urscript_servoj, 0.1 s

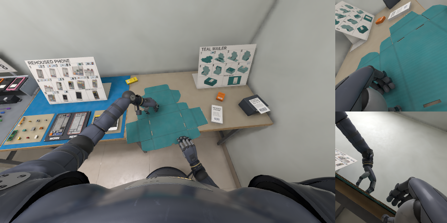R joints -26 11 -22 79 -5 54 4, 338 -67 825, 82 44 -38, 33 17 93, 26, tips 15 26 124, 21 68 125, 4 67 125, -12 68 122, -28 70 109. L joints 29 25 -39 78 60 -60 -42, 546 119 841, 0 0 -100, -44 90 0, 36, tips 15 -21 125, 21 -72 125, 4 -73 125, -12 -73 122, -28 -75 109. Torso joints 811. Base. Head 1 57. Camera 119 1 1509, 54 1 -84, 2 -100 0
servoj([-0.4555, 0.1866, -0.3774, 1.3832, -0.0897, 0.9404, 0.0683]) # right
rq_move(186) # right
set_thumb([0.015, 0.026, 0.124]) # right
set_index([0.021, 0.068, 0.125]) # right
set_middle([0.004, 0.067, 0.125]) # right
set_ring([-0.012, 0.068, 0.122]) # right
set_little([-0.028, 0.070, 0.109]) # right
servoj([0.5135, 0.4366, -0.6721, 1.3671, 1.0525, -1.0543, -0.7413]) # left
rq_move(159) # left
set_thumb([0.015, -0.021, 0.125]) # left
set_index([0.021, -0.072, 0.125]) # left
set_middle([0.004, -0.073, 0.125]) # left
set_ring([-0.012, -0.073, 0.122]) # left
set_little([-0.028, -0.075, 0.109]) # left
set_torso([0.811])
set_base([0.000, 0.000, 0.0000])
set_head([0.0186, 0.9998])

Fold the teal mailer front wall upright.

rq_move(208) # right
set_thumb([0.015, 0.030, 0.124]) # right
set_index([0.021, 0.064, 0.125]) # right
set_middle([0.004, 0.063, 0.125]) # right
set_ring([-0.012, 0.062, 0.122]) # right
set_little([-0.028, 0.064, 0.109]) # right
set_thumb([0.016, -0.021, 0.124]) # left
set_little([-0.027, -0.075, 0.110]) # left
set_base([0.000, 0.000, 0.0001])
set_head([0.0157, 0.9983])
